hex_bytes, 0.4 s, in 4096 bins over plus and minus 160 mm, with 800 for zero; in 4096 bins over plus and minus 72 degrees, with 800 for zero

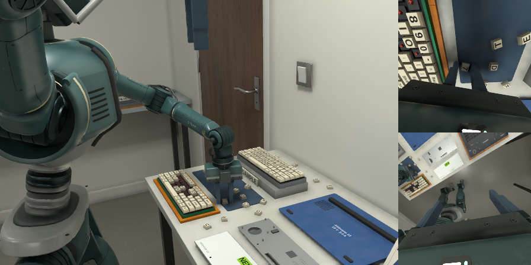R -6 48 600, 0 100 0, 10 0 -99, 110. L 45 585 1060, 0 100 0, 100 0 9, 28. Base. Camera 599, -2 32 95, 100 6 0

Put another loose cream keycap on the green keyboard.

8008008008008008000008078087F8800800800E87800800800
